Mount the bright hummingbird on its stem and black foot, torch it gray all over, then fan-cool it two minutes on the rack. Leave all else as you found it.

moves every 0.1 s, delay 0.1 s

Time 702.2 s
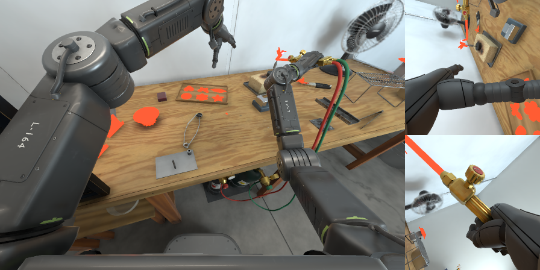C549 R608560388592536516525416549000t520554591i517537554m504534554r491531549l482530546e566594300 L507548395471580553413501450081t589515558i523380582m504371586r485378582l467397572e451530308 E500549

R499497497
R499497497
hold
R499497497
R499497497
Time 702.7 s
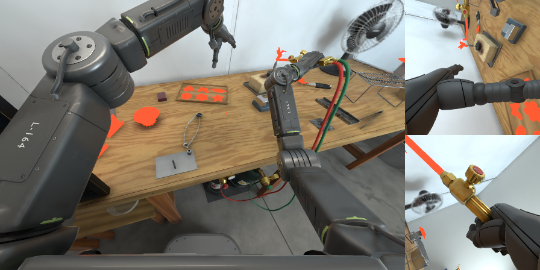C549 R608560388592536516525416549000t520554591i517537554m504534554r491531549l482530546e567595300 L507548395471580553413501450081t589515558i523380582m504371586r485378582l467397572e451530308 E500549

R499498496
hold
R499498497
R500497497
hold
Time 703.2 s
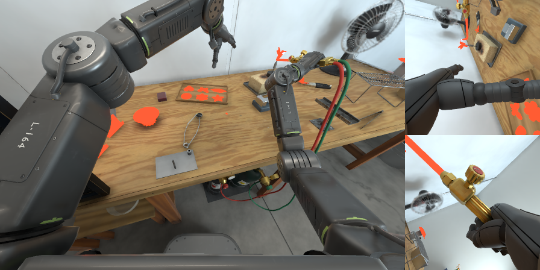C549 R608560387592536516525416549000t520554591i517537554m504534554r491531549l482530546e567595300 L507548395471580553413501450081t589515558i523380582m504371586r485378582l467397572e451530308 E500549

R499497497
R499497497
hold
R499497497
R499498497
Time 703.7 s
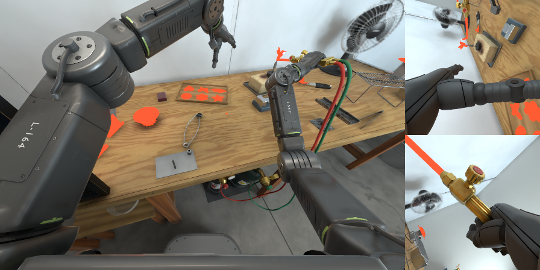C549 R609560387592536516525416549000t520554591i517537554m504534554r491531549l482530546e567596299 L507548395471580553413501450081t589515558i523380582m504371586r485378582l467397572e451530308 E500549

hold
hold
hold
R495498493
R490498488
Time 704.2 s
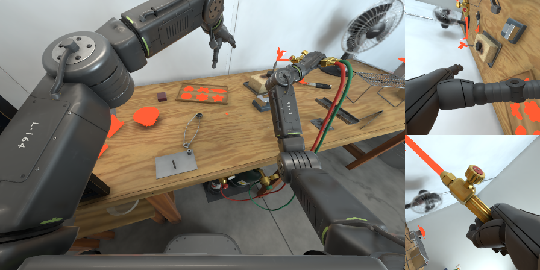C549 R609560386592536516525416549000t520554591i517537554m504534554r491531549l482530546e567596299 L507548395471580553413501450081t589515558i523380582m504371586r485378582l467397572e451530308 E500549

R485498480
R483498475e491519489
R487495472500496501500e491523486
R494491472500492501500e497523483
R504486474500487501500e507520481
